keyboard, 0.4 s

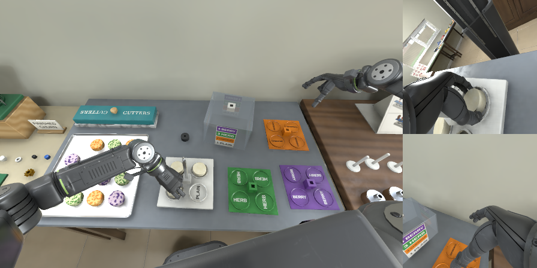R 384 417 483, -47 88 3, 6 0 100, 81, tips 13 -11 103, 20 89 104, 5 90 105, -8 33 56, -18 33 50. L -99 623 216, 9 99 11, -76 0 66, 43, tips 12 -12 104, 20 -67 105, 5 -67 105, -8 -34 51, -18 -34 46. Base. Camera 655, 0 80 60, 100 0 0

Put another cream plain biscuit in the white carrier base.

L> d1 r2 z4 thumb 0 6 0 index -1 -4 0 middle 0 -3 1
